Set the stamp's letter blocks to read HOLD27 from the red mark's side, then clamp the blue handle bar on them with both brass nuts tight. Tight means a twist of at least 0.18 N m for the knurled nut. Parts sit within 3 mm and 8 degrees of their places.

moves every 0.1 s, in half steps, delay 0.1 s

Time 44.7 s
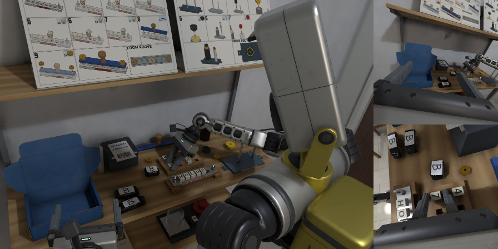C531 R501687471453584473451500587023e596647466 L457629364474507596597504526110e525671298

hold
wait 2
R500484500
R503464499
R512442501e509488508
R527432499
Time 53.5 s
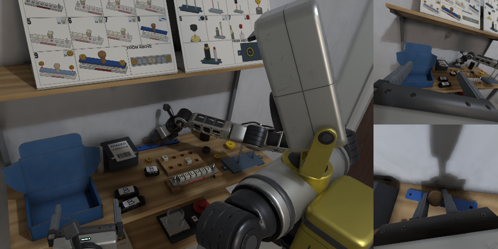C531 R484685516451577542565500576033e575639462 L457629364474507596597504526110e525671298

R525454466
R546468439
R558478421500498500500
R560480418
R562482416498498499500
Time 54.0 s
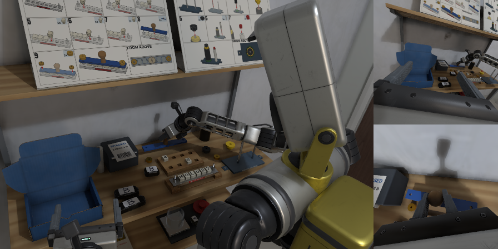C531 R494676503451576542564499576033e589644466 L457629364474507596597504526110e525671298

R562480416498498499500
R562480416
R562482416498498499500
R562482416498496499500
R560482415
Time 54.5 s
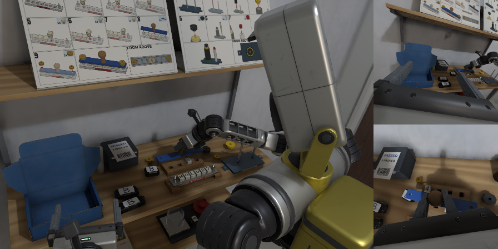C531 R510670481450576541563500578033e605648467 L457629364474507596597504526110e525671298

R559480417
R556484424500498500500
R538498448
R517514475
R504516493
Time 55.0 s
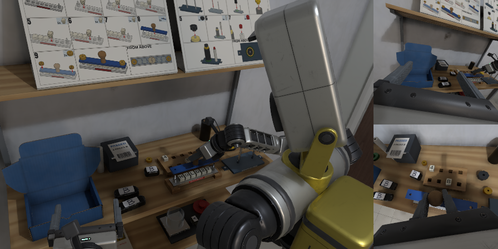C531 R523667463449576540562500579033e613651465 L457629364474507596597504526110e525671298

R501508498
hold
hold
R500504500
R500508500
R500516500
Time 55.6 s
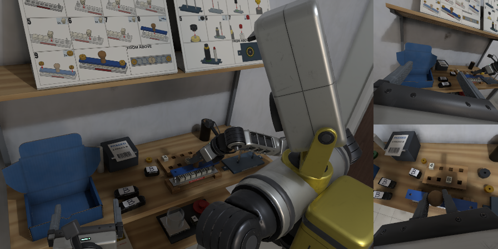C531 R523669463449576540562500579033e615652464 L457629364474507596597504526110e525671298

R500520500
R502522501
R502520501
R500514500
R500506500
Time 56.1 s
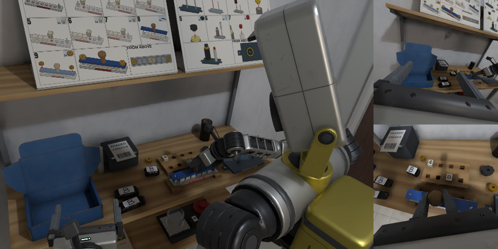C531 R523674463449576540562500579033e616653463 L457629364474507596597504526110e525671298

hold
R501500498
hold
hold
R500500500500498500522
hold
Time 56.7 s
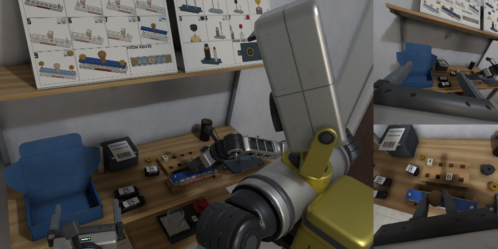C531 R523675463449576540561499579034e617654463 L457629364474507596597504526110e525671298

hold
hold
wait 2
R500482500
R496464502500500500489
R480458508500494500500
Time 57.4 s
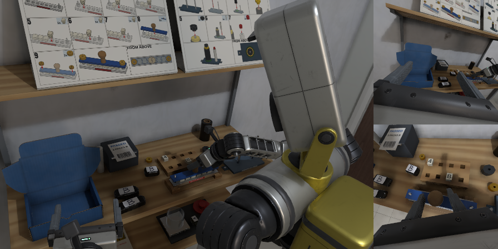C531 R523674463449577540561500579055e616653464 L457629364474507596597504526110e525671298

R462470517498484499500
R435494531498474499500
R415518539500466500500
R408530544502462501500
R408532544501462503500
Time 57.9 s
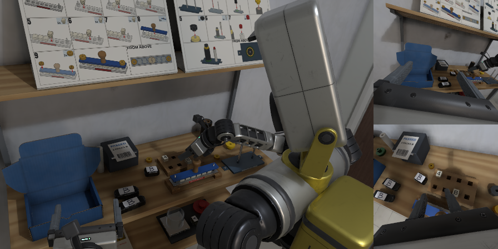C531 R508670470443577528543500590044e606648467 L457629364474507596596504526110e525671298

R408532544499462502500
R408532544500462500500
R409532542502462501500
R415532539502464501500
R441530530502474501500
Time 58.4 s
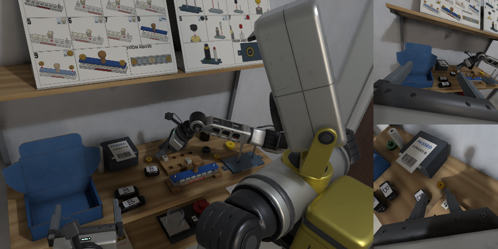C531 R484679481436577506510500599044e587643466 L457629364474507596596504526110e525671298

R470528516500488500500
R489522505500496500500
R497512501
hold
hold
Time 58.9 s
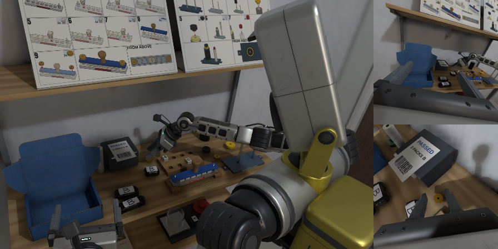C531 R477684484436577501501500600044e582642464 L457629364474507596597504526110e525671298

hold
hold
R500504500
R500508500
R500518500
R502528501
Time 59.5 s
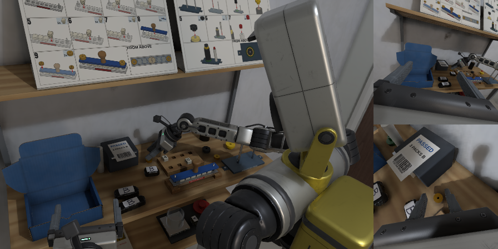C531 R478686484436577501501500600044e582643464 L457629364474507596597504526110e525671298

R502530501
R502526501
R502520501
R500512500
hold
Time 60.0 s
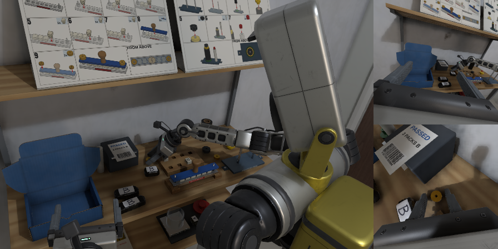C531 R478692485436577501501500600044e582644462 L457629364474507596597504526110e525671298

hold
R500500500500500500460
R500500500500500500460
R500500500500500500474
hold
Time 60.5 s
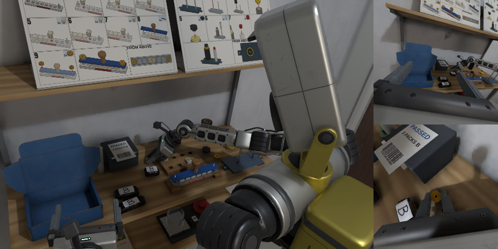C531 R478692485436577501501500600024e581645462 L457629364474507596597504526110e525671298

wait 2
R503480499
R507460493
R528454473
R552460451
R569464438
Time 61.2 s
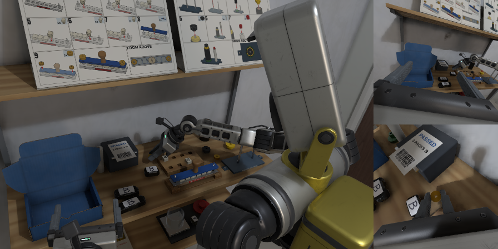C531 R482685481436577501501500600024e586644465 L456629364474507596597504526110e525671298

R569464433
R569466433
R569466433
R570466432
R569466433
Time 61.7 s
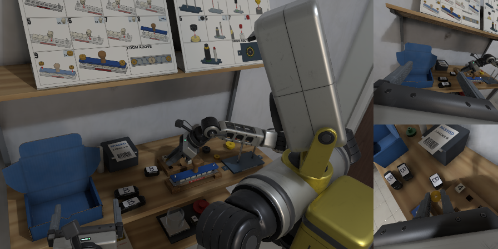C531 R500675463436577501501499600024e605646468 L457629364474507596597504526110e525671298

R563472439
R553480447
R528498466
R506514487
R495516497
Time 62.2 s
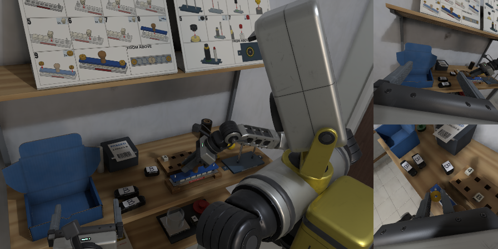C531 R513671451436577501501500600024e615646469 L457629364474507596597504526110e525671298

R497508498
hold
hold
hold
R494502501
R486504500
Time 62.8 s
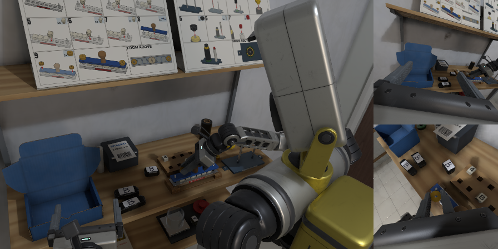C531 R512673450436577501501500600024e615647468 L457629364474507596597504526110e525671298

R473508501
R464512500499500502500
R471516500
R484516499
R494518501
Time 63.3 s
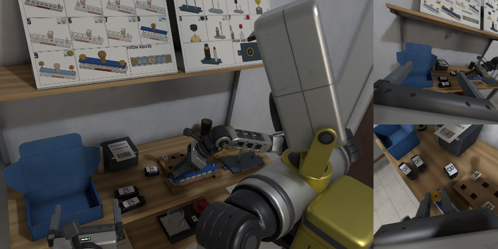C531 R506675450436577500501500600024e610649467 L457629364474507596597504526110e525671298

R497516501
R500512500
hold
R500504500
hold
